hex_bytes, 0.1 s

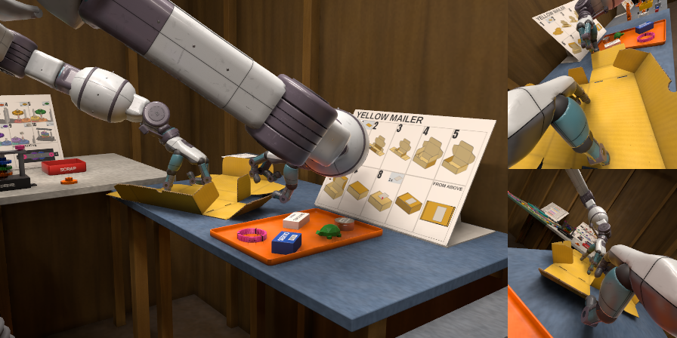R 31 303 1296, -43 85 29, -71 -52 47, 29, tips 24 24 133, 25 92 135, 8 55 93. L -188 343 1432, -1 99 -13, -99 1 17, 80, tips 22 13 151, 21 -121 155, 9 -54 93. Base. Camera 362, 0 19 98, 100 0 0

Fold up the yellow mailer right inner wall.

803893811835802806C0680080080080080080080080080080080080080080080073B8008008008008008008008008007FF802804
